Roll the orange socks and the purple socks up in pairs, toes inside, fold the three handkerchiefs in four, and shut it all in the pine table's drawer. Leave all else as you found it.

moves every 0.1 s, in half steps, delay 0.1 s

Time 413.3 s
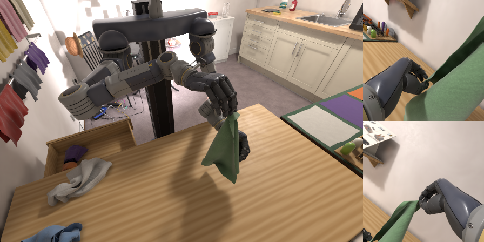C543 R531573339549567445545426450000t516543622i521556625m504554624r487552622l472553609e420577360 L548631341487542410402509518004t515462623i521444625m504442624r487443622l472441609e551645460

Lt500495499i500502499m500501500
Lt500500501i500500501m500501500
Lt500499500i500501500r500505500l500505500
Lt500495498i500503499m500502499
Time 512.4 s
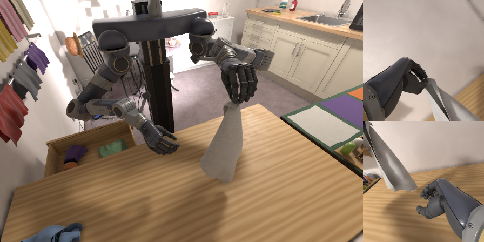C543 R492628359578562510520491402027t515526624i521568626m504568625r488569621l472571609e377624409 L536571346506567426494574567000t515456621i520442624m504441624r487444622l473442610e593584444

R549498508502514490500m500499500
R549498508502514490500
R549498508502514490500
R551498509502514490500
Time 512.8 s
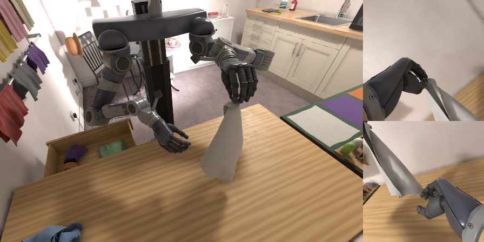C543 R504627360583556503508493401026t515526624i521567626m504567625r488568621l472570609e392637411 L536570346506567426494574567000t515456621i520442624m504441624r487444622l473442610e593584444

R551496507504514491500t500501500e571534511
R551498509504514491500t500499500r500499500l500499500e567526507
R549498508502516490500t500504499i500497499m500498499e560520506
R544498508501514492500t500501500i500499500m500499500e551514503
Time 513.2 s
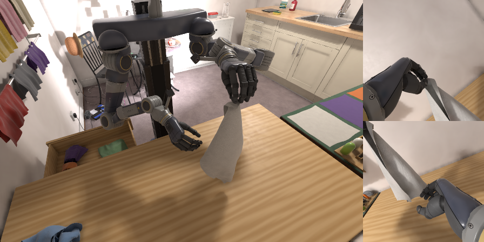C543 R515627361587550495497496400026t515526624i521567626m504567625r488567621l472569609e408645414 L537571346506567426494574567000t515456621i520442624m504441624r487444622l473442610e593584444

R528498506502508494500t500503500i500498500m500499500
Rt500506499i500497499m500499500
R497498501t500499500i500501500m500501500
R497498503498500499500m500501500
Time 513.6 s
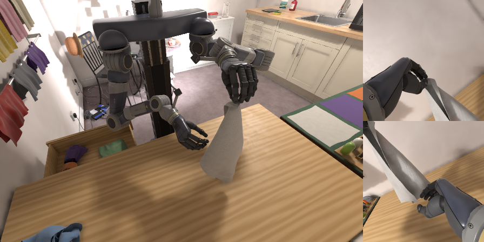C543 R520627361588547491492497400018t515531623i521563625m504566625r488567621l472569610e415647414 L537570347506567426494574567000t515456621i520442624m504441624r487444622l473442610e593584444

hold
hold
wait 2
R497500501
R496500500
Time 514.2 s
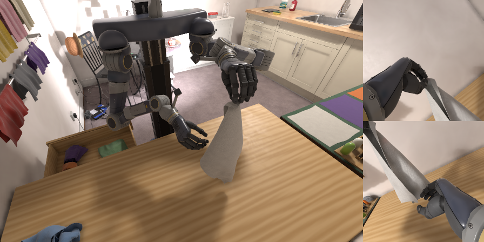C543 R520626362588547491492496400024t515527624i521566625m504567625r488567621l472569610e415647415 L537570346506567426494574567000t515456621i520442624m504441624r487444622l473442610e593584444

hold
hold
hold
R509500500
R520498498
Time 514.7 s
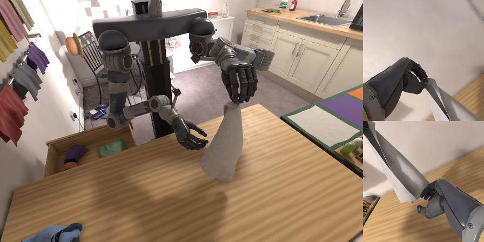C543 R520627361588547491492496400024t515527624i521566625m504567625r488567621l472569610e415647415 L537570347506567426494574567000t515456621i520442624m504441624r487444622l473442610e593584444

R528498497
R528498495
R527498499
R522500501
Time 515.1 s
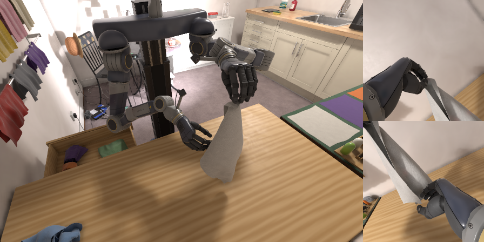C543 R526627360588547491492496400024t515527624i521566625m504567625r488567621l472569610e418645408 L537570346506567426494574567000t515456621i520442624m504441624r487444622l473442610e593584444

R520500500
R518500499
R518500499
R515498500
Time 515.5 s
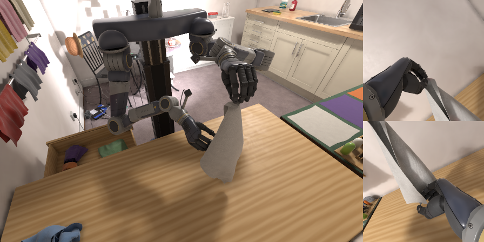C543 R531627360588547491492496400024t515527624i521566625m504567625r488567621l472569610e421644404 L537570347506567426494574567000t515456621i520442624m504441624r487444622l473442610e593584444

R508498501
hold
hold
Rt500502501i500498500m500498500r500498500l501498500
Rt500503500m500499500
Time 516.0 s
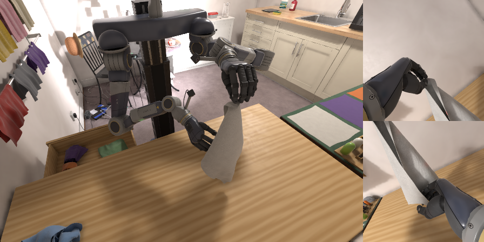C543 R533627360588547491492496400024t515527624i521566625m504567625r488567621l472569610e423643402 L537570347506567426494574567000t515456621i520442624m504441624r487444622l473442610e593584444

Rt500502500m500498500
Rt500503499i500498500
R498500499t500502500m500497500r500498500l500498500
Rt500503500i500498500m500499500r500495500l500494500
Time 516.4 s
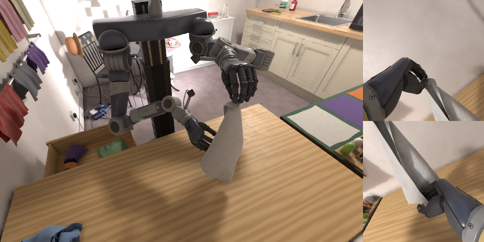C543 R533627360588547491492496400018t515531624i521563625m504565625r488565621l473567609e423643402 L537570347506567426494574567000t515456621i520442624m504441624r487444622l473442610e593584444

Rt500500501m500498500r500498500l500498500
Rt500502500i500498500
Rm500497500r500499500l500500499
Rt500504499i500498500m500499500l500499500
Rt499502500i500497500m500497500r500497500l500497500
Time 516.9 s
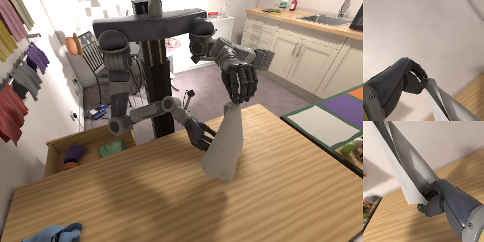C543 R533627359588547491492496400013t516533624i521561625m504562625r488562621l473563609e422643402 L537570347506567426494574567000t515456621i520442624m504441624r487444622l473442610e593584444

Rt500502500i500498500m500499500
R498498499t500506499i500496499m500498500
Rt499500500i500499500
Rt500503499i500497499m500498499
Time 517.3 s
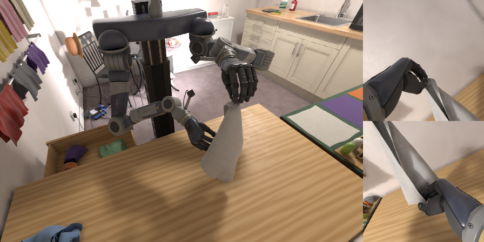C543 R533627359588547491492496400006t515537624i521557625m504560625r488559621l473561609e422643402 L537570347506567426494574567000t515456621i520442624m504441624r487444622l473442610e593584444

Rt500499500i501500500m500499500r500495500l500495500
Rt501504499i500498499m500499499
Rt500498501i500501501m500501501
Rt500502500i500499500m500499500r500498500
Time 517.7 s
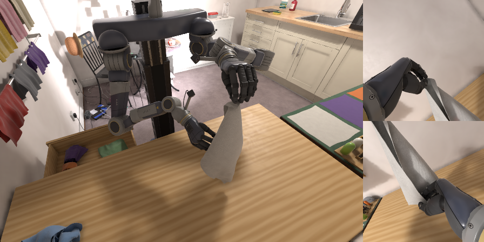C543 R533627359588547491492496400003t515539623i521556624m504558625r488555621l473557609e422643402 L537570347506567426494574567000t515456621i520442624m504441624r487444622l473442610e593584444

Rt500506498i500497499l500499500
Rt501509497i500495498m500497499r500498500l500498500
Rm500497499
hold
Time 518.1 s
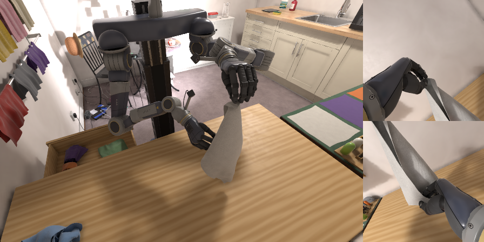C543 R533627359588547491492496400000t515541622i521555624m504557625r488553621l473555609e422643402 L537570347506567426494574567000t515456621i520442624m504441624r487444622l473442610e593584444

hold
Ri499496499
hold
Rt501506498
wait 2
Rr500499500
hold
R497498501499500502500 L499500502
R487490499496496509500e492486477 L504502506502496501500
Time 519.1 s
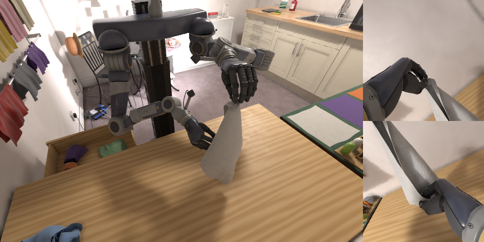C543 R533627359588547491492496400000t515542622i520555625m504555624r488551621l473554609e422643402 L537570347506567426494574567000t515456621i520442624m504441624r487444622l473442610e593584444

R479482498491494516500e487478464 L510506511504492502500
R472480494489492519500e487478464 L512506512504492500500
R470478494489492521500e486478466 L514508513504492500500
R470478494489492521500e486474466 L518508514504490500500
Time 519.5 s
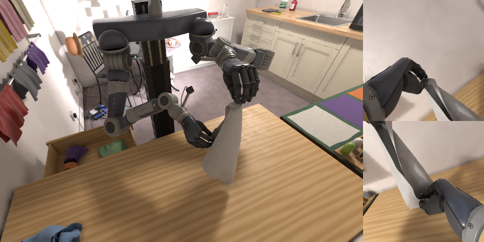C543 R528624358582557492497490401000t515542622i520555625m504555624r488551621l473554609e420639396 L539572348510569428490572568000t515456621i520442624m504441624r487444622l473442610e593584445

R470476494489492519500e484472467 L518510514504490500500
R467476495489494519500e484472467 L518510514504492500500
R467476495489494519500 L518510514504492502500
R468474493489492519500 L516510513504492502500
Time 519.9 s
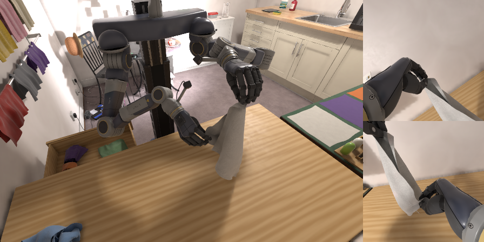C543 R521619356573568491505482402000t515542622i520555625m504555624r488551621l473554609e417634389 L544575351514571431485570570000t515456621i520442624m504441624r487444622l473442610e594584447

R469472491489492519500 L515510515506492501500
R472472490489492521500 L513512514506492501500
R475472492489492521500 L512512514504490500500
R475470492488496519500 L509514515506492502500
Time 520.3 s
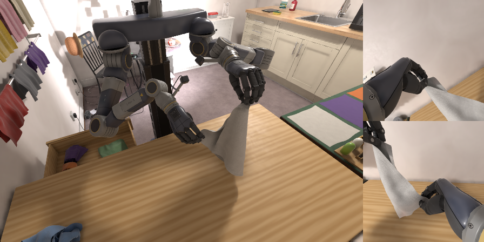C543 R514614354562578489514475404000t515542622i520555625m504555624r488551621l473554609e414626382 L548577354518574435480567571000t515456621i520442624m504441624r487444622l473442610e594584449

R475468492484498517500e491462470 L506514516507494503500
R476468494484496517500e490460472 L505516518507494503500
R477466492484496517500e494460473 L503518519506494501500
R477462492484498517500e496458474 L502522520506494501500
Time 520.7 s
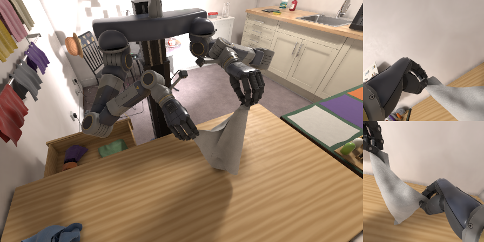C543 R509607352551584481521467408000t515542622i520555625m504555624r488551621l473554609e412618376 L549581357520577440475563573000t515456621i520442624m504441624r487444622l473442610e595585449

R477462492484498517500e497456477 L502522520507494503500
R479462493484498517500e497456477 L501522522507494503500
R479464493486498518500 L501520522507494503500
R479464493486498518500 L500520520507494503500
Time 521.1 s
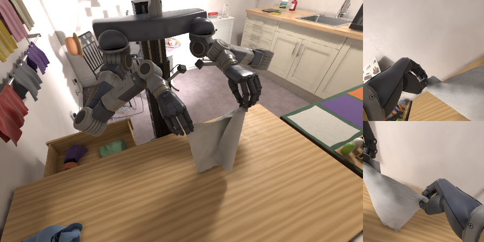C543 R504599349540587472527459413000t515542622i520555625m504555624r488551621l473554609e411608370 L550587362521581445471559575000t515456621i520442624m504441624r487444622l473442610e595586450

R481466494484496517500 L500518520507494503500e498498499
R483470495485496515500 L500518520508494501500e500496500
R485474495486498513500 L500514515508494501500e503498499
R491484500492500509500 L499508508
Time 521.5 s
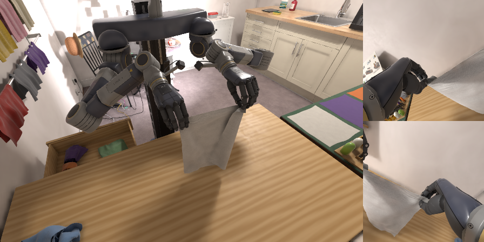C543 R499593347530588463535454418000t515542622i520555625m504555624r488551621l473554609e410600367 L551591366522584450466554577000t516456621i520442624m504441624r487444622l473442610e595586451

hold
hold
hold
R497500501 L498498504
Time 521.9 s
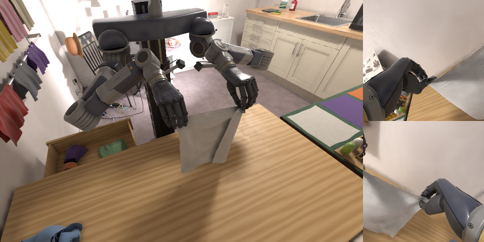C543 R499591347527588461536453419000t515542622i520555625m504555624r488551621l473554609e410597366 L551592366522585452465553577000t516456621i520442624m504441624r487444622l473442610e595586450

hold
hold
hold
hold
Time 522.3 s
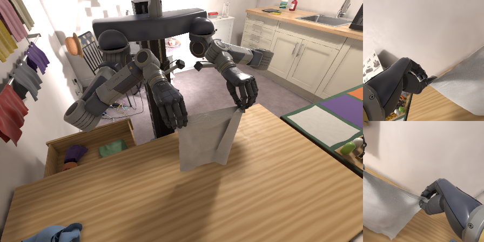C543 R499592347527588461536453419000t515542622i520555625m504555624r488551621l473554609e410597366 L551592367522585452465553577000t516456621i520442624m504441624r487444622l473442610e595586451

hold
hold
hold
hold
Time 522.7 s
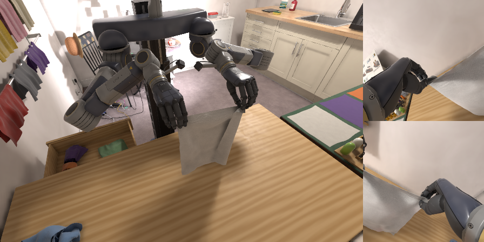C543 R499592347527588461536453419000t515542622i520555625m504555624r488551621l473554609e410597366 L551592367522585452465553577000t516456621i520442624m504441624r487444622l473442610e595586451

hold
hold
hold
hold
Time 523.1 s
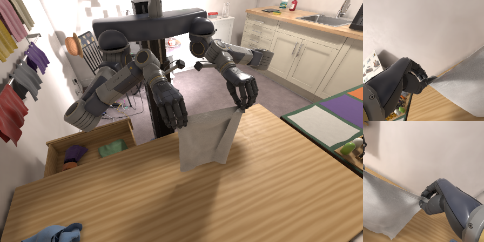C543 R499592347527588461536453419000t515542622i520555625m504555624r488551621l473554609e410597366 L551592367522585452465553577000t516456621i520442624m504441624r487444622l473442610e595586451

hold
R508490501497498501500 L497508501499502508500
R516482503495498502500 L498520499499504517500
R521478502493498501500 L500526500499504522500
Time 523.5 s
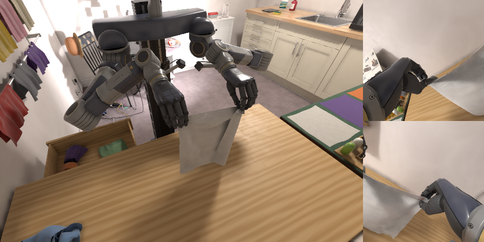C543 R500590347527588460537452420000t515542622i520555625m504555624r488551621l473554609e411597366 L550593366518586451464552578000t516456621i520442624m504441624r487444622l473442610e595587451

R523476501493498501500 L500526500499504522500
R523472501494496499500 L496528500498504519500
R522472501494496499500 L496530500498504519500e497536527
R524474500495498502500 L494530499500506520500e496534529
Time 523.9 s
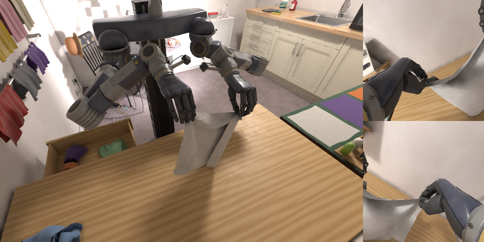C543 R505585347527586456539449423000t515542622i520555625m504555624r488551621l473554609e416592364 L549600366503587451459546579000t516456621i520442624m504441624r487444622l473442610e595596457

R524476500495498502500 L494530498500506520500e494538528
R523478501493498501500 L494530498500504520500e493538525
R522480501494498499500 L494530498499504522500e490536524
R521482502496496500500 L493528497498504521500
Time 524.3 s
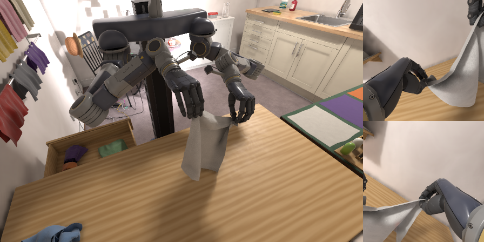C543 R511580346526584453541446426000t515542622i520555625m504555624r488551621l473554609e421588362 L548607365487586451455539580000t516456621i520442624m504441624r487444622l473442610e593604463

R519484502496496498500 L488526497498502521500
R519484502496496498500e510488498 L485526494498502521500
R519486502497496497500e507488499 L482528490495502522500
R519488502499496497500e513496499 L482528490495500522500
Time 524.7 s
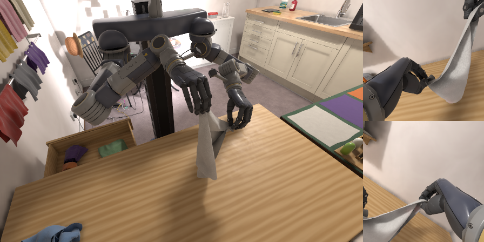C543 R515577346528583452542444429000t515542622i520555625m504555624r488551621l473554609e425585361 L545613363473582450451533581000t516456621i520442624m504441624r487444622l473442610e590612467

R519488502498494499500e515498500 L482526490498500521500
R519488502496494498500e509494500 L481524489498502521500
R517488501 L481524489497502523500
R514490502497496497500 L484522491497502523500
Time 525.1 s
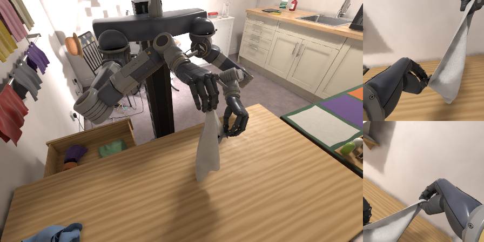C543 R520574346531582451544442431000t515542622i520555625m504555624r488551621l473554609e427583361 L541618361459575449447526581000t516456621i520442624m504441624r487444622l473442610e585620469

R513490501 L486518492496502520500
R506494501498498499500 L493512497497500512500
Rm500499500 Lt500498500
Rl500499500
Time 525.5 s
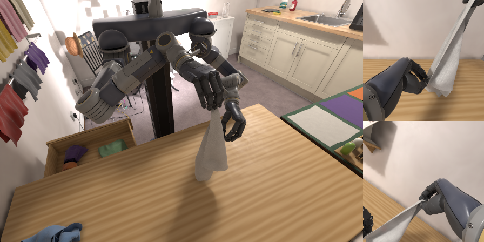C543 R523573346533581451545441433000t515542622i520555625m504555624r488551621l473554609e429583361 L538622359450569447444521580000t516456621i520442624m504441624r487444622l473442610e581626472

L498500504t500499500
L501500503t500502501i500501500m500499501r500499500l500498500
Ri500495498 L501502503t500509502i500497501m500497501r500495500l500494500
L503502503t499514502i501494501m500495501r500492500l500494500
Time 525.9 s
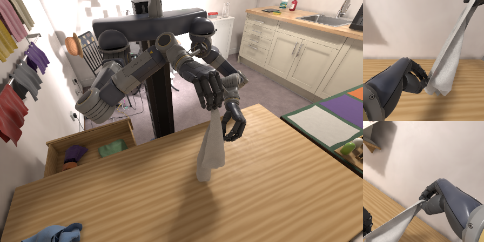C543 R523573346533581451545441433000t515542622i520555625m504555624r488551621l473553609e429583361 L539622359450569447444521580001t516457622i520442625m504440625r487443622l473441610e581626472

L503502503m500497501r500494500l500494500
L506502507499500506500t499508501i500496500m500497500r500495500l500495500
Ri500495499 L512504512498498510500i500497500m500498500e499502523
L519506517497498512500
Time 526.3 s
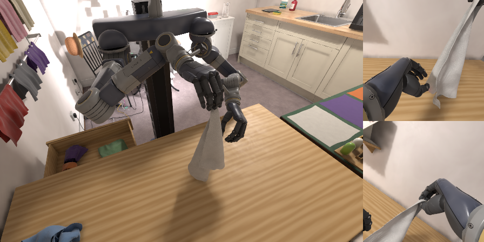C543 R522573345533581451545441433000t515542622i521555625m504555624r488551621l473553609e429583361 L540623360448567447444519580019t515470624i521436625m504436625r487435622l473433610e580626474

L523506523496498514500t500502500m500498500r500499500l500499500
Rt501506498 L527508527498496514500r500499500
L531508529499496513500i500499500r500499500l500499500
L531508529499498513500r500499500
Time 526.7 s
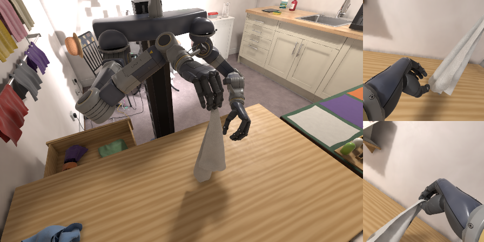C543 R523573346533581451545441433000t515542622i521555625m504554624r488551621l473553609e429583361 L546625365443561445440515578023t515472624i521434625m504434625r487434622l473432610e579628483

Rt501507498m500499500 L529510528499498513500t500501500i500499500m500499500r500499500l500498500
L527510527497498512500r500499500
Ri499495498r500499500l500499500 L523508523497498512500e500488535
Ri499494498 L512504514499498508500
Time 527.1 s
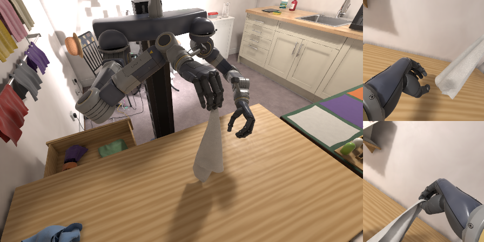C543 R523573346533581451545441433000t515542623i521555625m504554624r488551621l473553609e429583361 L552627371438554443437510577025t515473624i521433625m504433625r487433622l473430610e577627494

L502500505
hold
hold
hold
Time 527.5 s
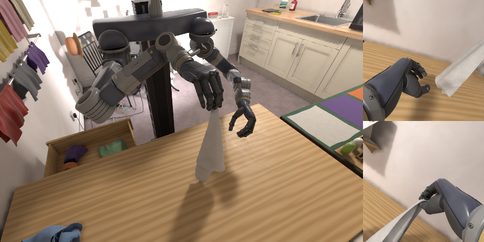C543 R523573346533581451545441433000t515542623i521555625m504554624r488550621l473552609e429583361 L553627372437552442436509577025t515473624i521433625m504433625r487432622l473430610e577626496

hold
L496498500
hold
hold
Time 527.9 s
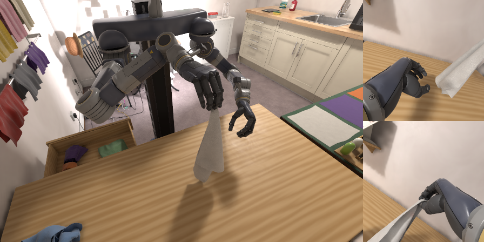C543 R523573346533581451545441433000t515542623i521555625m504554624r488550621l473552609e429583361 L553627371437552442436509577025t515473624i521433625m504433625r487432622l473430610e577626496

hold
hold
hold
hold
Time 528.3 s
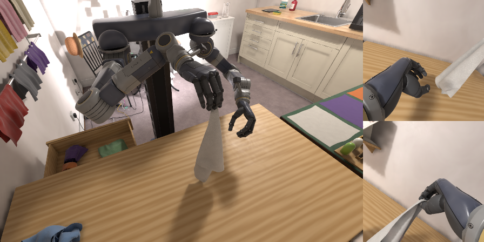C543 R523573346533581451545441433000t515542623i521555625m504554624r488550621l473552609e429583361 L553627371438552442436509577025t515473624i521433625m504433625r487432622l473430610e577626496

hold
hold
hold
hold
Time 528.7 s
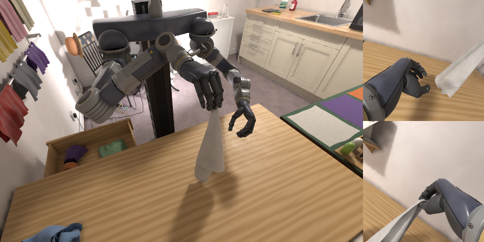C543 R523573346533581451545441433000t515542623i521555625m504554624r488550621l473552609e429583361 L553627371437552442436509577025t515473624i521433625m504433625r487432622l473430610e577626496

hold
hold
hold
hold
R497498497500506500500 L486502496500490500500
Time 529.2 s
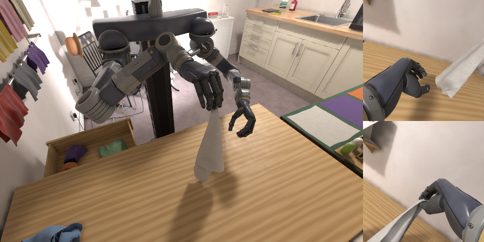C543 R523573346533581451545441433000t515542623i521555625m504554624r488550621l473552609e429583361 L553627371437552442436509577025t515473624i521433625m504433625r487432622l473430610e577626496

R498498490500514500500 L475504492497478501500
R497498488500518500500 L472502490496474500500
R495498487500520500500 L472502488497474501500
R497498488500520500500 L472504488497472501500
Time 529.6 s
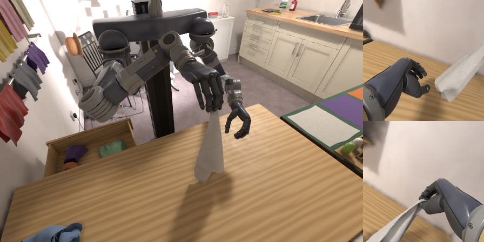C543 R522573343527581448538441429000t515542623i521555625m504554624r488550621l473552609e432581361 L549628369447551432426510566025t515473624i521433625m504433625r487432622l473430610e565637493

R497500488500520500500 L474504489496472500500
R497500488500518500500 L474504489496474500500
R497498488498518499500 L472504488497474501500
R498498488498520499500 L472504490497472501500
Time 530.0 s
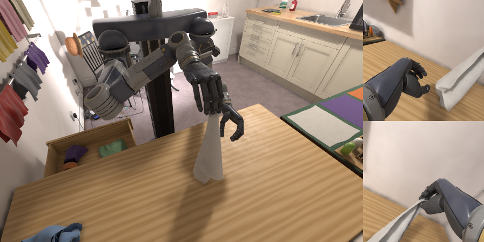C543 R521573340520581445527441424000t515542623i521555625m504554624r488550621l473552609e437579361 L544629366461548422414510549025t515473624i521433625m504433625r487432622l473430610e542648487

R498498488500520500500e520486504 L474504491497472501500
R498498488500518500500e519482502 L474504489497474501500
R498498488500518500500 L472504488496474500500e444502478
R497498488500518500500 L472504488496474500500e445494481
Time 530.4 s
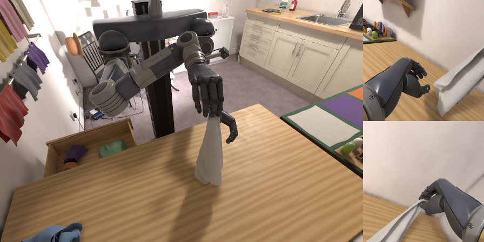C543 R521573336511581442516441421000t515542623i521555625m504554624r488550621l473552609e442576362 L538629362477546414405509530025t515473624i521433625m504433625r487432622l473430610e526651482

R497498488500518500500 L474502489496474500500e431492479
R499500487500518500500 L474504489497472501500e421490477
R497500486500520500500 L472504488497474501500e420484474
R498498488500520500500 L473504486497474501500e423480476
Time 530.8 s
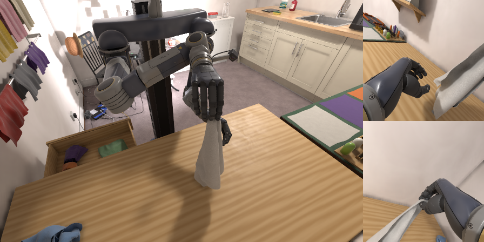C543 R520573333503581442504441419000t515542623i521555625m504554624r488550621l473552609e446574363 L533630359495544410401509510025t515473624i521433625m504433625r487432622l473430610e512650477

R498498488498518499500 L474502489496476500500
L485500494498484499500
hold
L501498503
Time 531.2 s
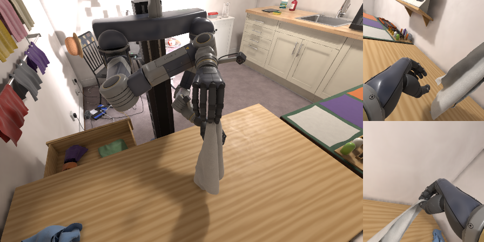C543 R520573331498581441496441419000t515542623i521555625m504554624r488550621l473552609e451573364 L529631357508542410400509496025t515473624i521433625m504433625r487432622l473430610e499646473

hold
hold
R499498502
hold
